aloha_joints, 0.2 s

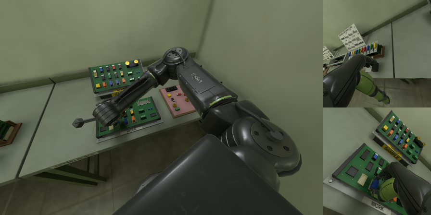R joints 92 19 -108 112 52 -87 115, 454 -36 43, -2 1 -100, 96 -28 -2, 13, tips 15 27 124, 15 64 125, 7 45 62, -10 43 56, -22 41 51. L joints 66 74 -33 116 71 -98 43, 438 380 262, -1 -1 -100, -98 -20 1, 96, tips 15 12 123, 21 -106 124, 4 -106 125, -13 -107 122, -28 -104 102. Torso joints 374. Base. Head -36 51. Camera 85 -44 526, 51 -38 -77, -59 -80 0
[1.152, 1.286, -0.571, 2.026, 1.237, -1.715, 0.746, 1.00, 0.015, 0.012, 0.123, 0.021, -0.106, 0.124, 0.004, -0.106, 0.125, -0.013, -0.107, 0.122, -0.028, -0.104, 0.102, 1.610, 0.338, -1.881, 1.956, 0.900, -1.518, 2.016, 0.13, 0.015, 0.027, 0.124, 0.015, 0.064, 0.125, 0.007, 0.045, 0.062, -0.010, 0.043, 0.056, -0.022, 0.041, 0.051, 0.374, 0.000, 0.000, 0.000, -0.637, 0.884]

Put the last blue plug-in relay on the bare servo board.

[1.151, 1.288, -0.570, 2.027, 1.238, -1.714, 0.746, 1.00, 0.015, 0.012, 0.123, 0.021, -0.106, 0.124, 0.004, -0.106, 0.125, -0.013, -0.107, 0.122, -0.028, -0.104, 0.102, 1.611, 0.339, -1.880, 1.955, 0.900, -1.517, 2.014, 0.00, 0.015, 0.030, 0.123, 0.015, 0.061, 0.124, 0.007, 0.045, 0.062, -0.010, 0.043, 0.056, -0.021, 0.041, 0.050, 0.374, 0.000, 0.000, 0.000, -0.636, 0.884]
